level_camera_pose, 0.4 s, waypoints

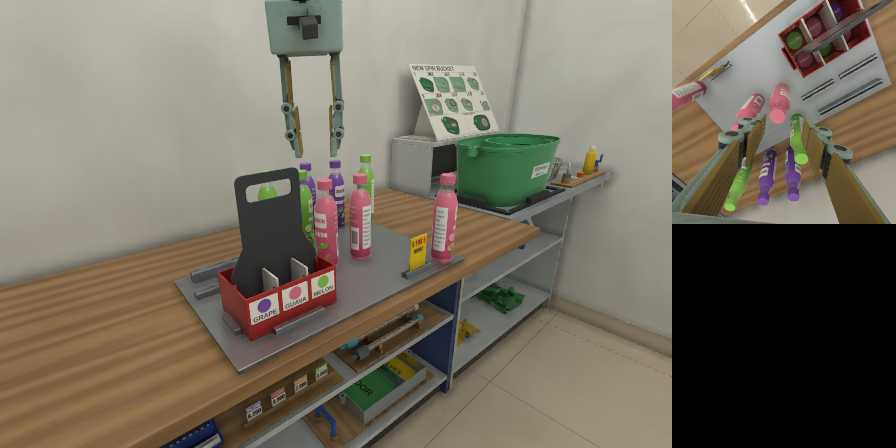R -42 95 703, 1 98 20, -100 1 4, 56. Camera 383, -1 35 94, 100 3 0
R489524426501598520400501504056

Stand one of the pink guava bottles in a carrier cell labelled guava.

R493531431499598519400500491056
